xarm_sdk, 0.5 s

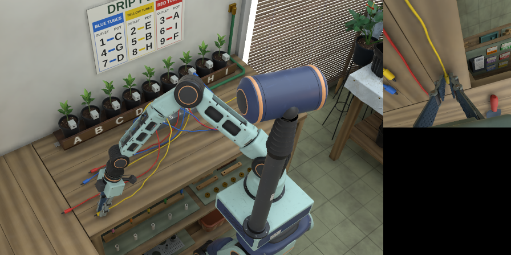R 372 491 23, 2 34 -94, -100 4 0, 13. Base. Camera -536 780 1486, 54 -41 -73, -58 -82 4
arm.set_servo_cartesian([372.4, 491.2, 23.2, 180.0, 20.1, -92.6])
arm.set_gripper_position(78)
base.move(0.0, 0.0, 0.0)

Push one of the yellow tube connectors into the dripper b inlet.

arm.set_servo_cartesian([372.7, 490.9, 36.9, 180.0, 19.9, -93.8])
arm.set_gripper_position(0)
base.move(0.2, -0.1, 0.0)
